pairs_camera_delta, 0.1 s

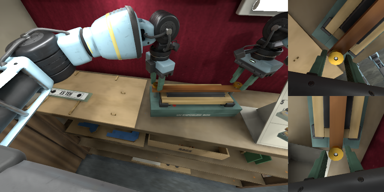R 396 -52 450, 1 68 73, -27 -70 66, 40. L 52 -49 450, 0 69 73, 48 64 -60, 40. Base. Camera 433, 0 -68 -73

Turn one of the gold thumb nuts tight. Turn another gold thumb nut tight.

R: position x=+0 y=+1 z=+1 rotation rx=-0.6 ry=-17.2 rz=-18.4 | L: position x=+0 y=+1 z=+0 rotation rx=+0.0 ry=-16.7 rz=-17.2 grip=+1 | base forward=+0 left=+0 turn_left=+0.0
